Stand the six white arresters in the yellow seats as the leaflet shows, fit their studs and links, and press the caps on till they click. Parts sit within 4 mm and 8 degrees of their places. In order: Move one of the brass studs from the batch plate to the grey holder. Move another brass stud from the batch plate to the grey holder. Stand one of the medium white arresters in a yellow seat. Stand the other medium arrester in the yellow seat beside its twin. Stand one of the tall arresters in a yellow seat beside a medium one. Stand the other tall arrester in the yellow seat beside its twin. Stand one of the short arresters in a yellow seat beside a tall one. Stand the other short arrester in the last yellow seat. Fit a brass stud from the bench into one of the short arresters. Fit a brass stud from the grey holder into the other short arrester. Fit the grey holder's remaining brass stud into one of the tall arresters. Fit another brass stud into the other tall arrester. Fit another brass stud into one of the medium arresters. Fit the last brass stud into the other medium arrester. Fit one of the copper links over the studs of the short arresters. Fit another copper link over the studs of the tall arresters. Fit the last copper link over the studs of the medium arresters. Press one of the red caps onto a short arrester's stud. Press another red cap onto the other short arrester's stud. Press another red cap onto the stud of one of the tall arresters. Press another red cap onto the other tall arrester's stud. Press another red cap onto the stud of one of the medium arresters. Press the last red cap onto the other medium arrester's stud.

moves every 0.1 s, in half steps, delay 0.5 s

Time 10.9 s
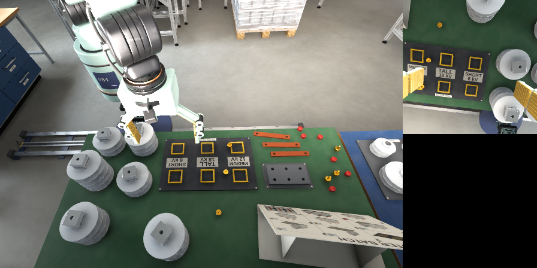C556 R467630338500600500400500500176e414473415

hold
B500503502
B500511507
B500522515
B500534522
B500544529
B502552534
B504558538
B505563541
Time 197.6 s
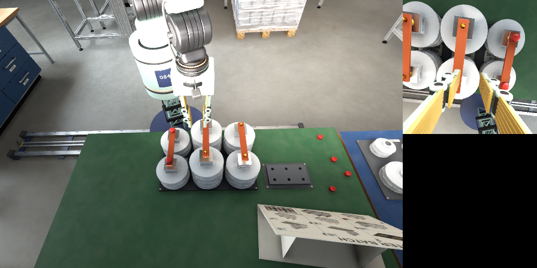C556 R491644368498600500400498500042e467459424

R610528467
R610530467
R608534468
R607538466
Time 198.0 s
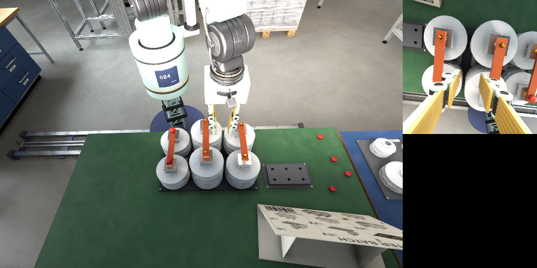C556 R514646360498600500400498500042e481466420

R605542466
R603546467
R604550469
R604552469
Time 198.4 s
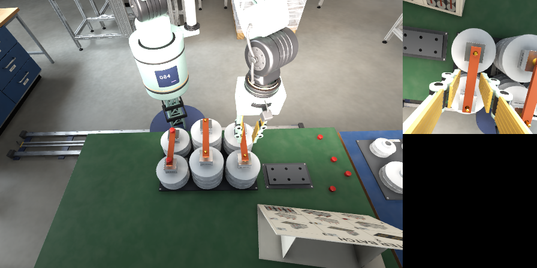C556 R536652354498600501400498500042e495476414

R602554469
R600554470
R602554469
R602554469
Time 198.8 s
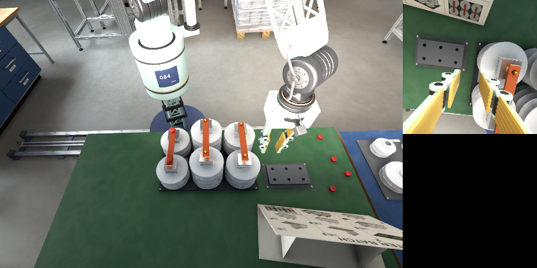C556 R558659347498600501400498500042e509489409

R601554467
R601554467
R601554467
R600554470
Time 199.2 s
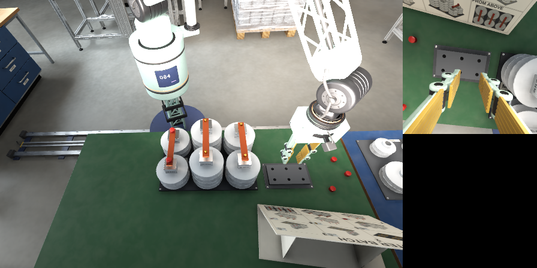C556 R579670341498600501400498500042e522505404

R596556470
R582554474
R567548479
R548538485
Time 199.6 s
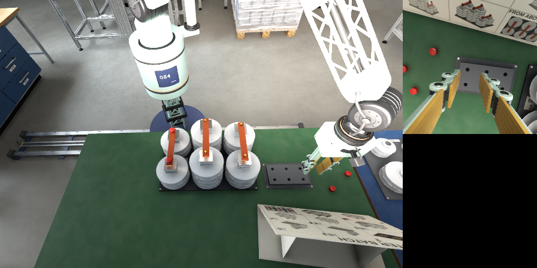C556 R600680334498600502400498500042e535525400

R528530490
R513520495
hold
hold
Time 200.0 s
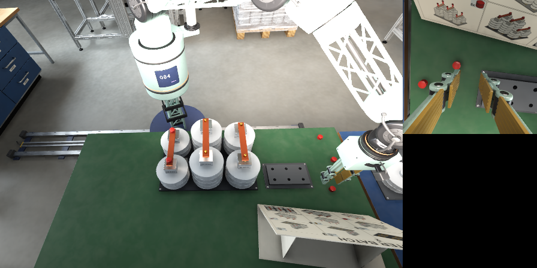C556 R619690328497600502400497500042e545548398

hold
hold
R500524498
R500546498
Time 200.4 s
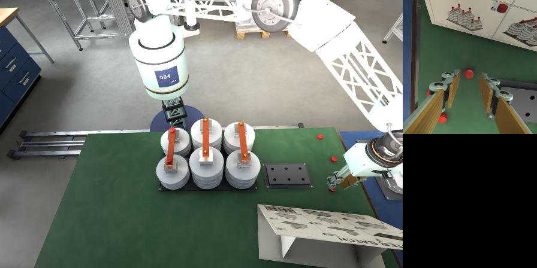C556 R626696326499600501400499500042e549559397

R500554500
R502538500
R500518500
R500510500
